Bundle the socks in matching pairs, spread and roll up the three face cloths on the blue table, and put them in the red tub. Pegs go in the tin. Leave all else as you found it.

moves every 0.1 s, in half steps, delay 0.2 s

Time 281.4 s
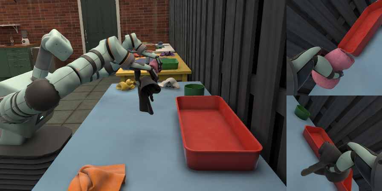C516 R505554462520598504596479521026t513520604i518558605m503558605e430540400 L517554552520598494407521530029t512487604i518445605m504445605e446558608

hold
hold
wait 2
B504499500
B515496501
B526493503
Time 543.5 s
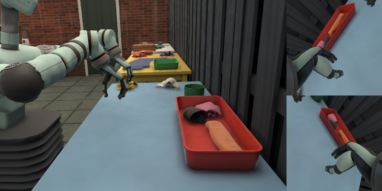C516 R472556453483598497597517516036t513515605i518563606m503564606e429526384 L475556513483598505405483525036t513485604i518437605m503436605e440526588

B493566499
B492568499
B492569499
B492571498
B491572498
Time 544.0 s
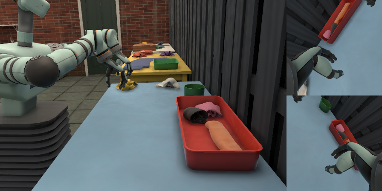C516 R470556486483598497597517515036t513515605i518563606m503564606e426526413 L473556546483598505405482526036t513485604i518437605m503436605e438526616

B491572499
B491572499
B491571499
B492570498
B492568498
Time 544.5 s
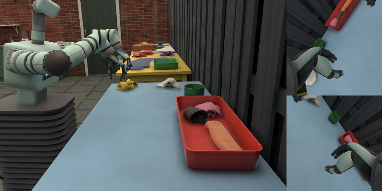C516 R467556526483598497597517515036t513515605i518563606m503564606e423526452 L471556585483598505405483526036t513485604i518437605m503436605e436526656

B492567500
B491565500
B491562500
B493558499
B494555498
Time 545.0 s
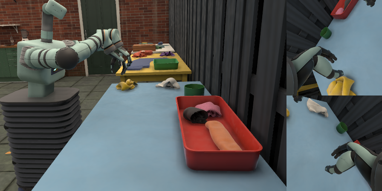C516 R465557563483598497597518514036t513515605i518563606m503564606e421526491 L469557622483598505405482527036t513485604i518437605m503436605e434527693

B494551498
B495546499
B496542499
B496537499
B496532499
